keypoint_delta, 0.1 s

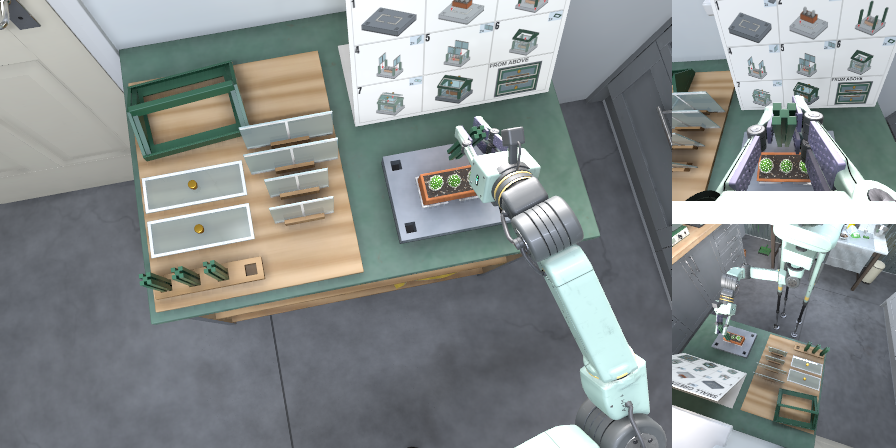R 231 821 337, -21 59 78, 98 8 20, 19. Base. Camera 1035, 1 98 22, 100 -1 0

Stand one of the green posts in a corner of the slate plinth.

R542519520511499504493497500 B500500500
